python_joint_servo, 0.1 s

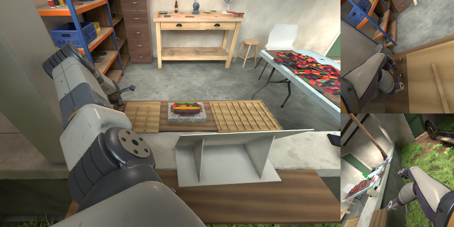R joints -8 33 24 139 -141 58 -92, 496 -313 282, 69 66 -30, 69 -72 -1, 96, tips 15 -12 123, 21 106 124, 4 106 125, -13 107 122, -28 104 102. L joints 43 102 -106 64 82 -17 76, 155 874 17, 0 0 -100, -8 -100 0, 11, tips 18 -29 106, 17 -65 108, 6 -43 74, -10 -40 66, -21 -39 60. Torso joints 637. Base. Head 62 41. Camera 89 75 618, 35 67 -66, 89 -46 0
right.servo_j([-0.147, 0.576, 0.420, 2.422, -2.467, 1.004, -1.614])
right.gripper.move(0.096)
right.move_thumb(0.015, -0.012, 0.123)
right.move_index(0.021, 0.106, 0.124)
right.move_middle(0.004, 0.106, 0.125)
right.move_ring(-0.013, 0.107, 0.122)
right.move_little(-0.028, 0.104, 0.102)
left.servo_j([0.758, 1.779, -1.853, 1.118, 1.425, -0.304, 1.320])
left.gripper.move(0.011)
left.move_thumb(0.018, -0.029, 0.106)
left.move_index(0.017, -0.065, 0.108)
left.move_middle(0.006, -0.043, 0.074)
left.move_ring(-0.010, -0.040, 0.066)
left.move_little(-0.021, -0.039, 0.060)
torso.move(0.637)
base.move(0.000, 0.000, 0.000)
head.move(1.090, 0.722)

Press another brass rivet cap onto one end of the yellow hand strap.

left.servo_j([0.756, 1.771, -1.861, 1.111, 1.427, -0.297, 1.323])
left.move_thumb(0.017, -0.028, 0.107)
left.move_middle(0.006, -0.044, 0.074)
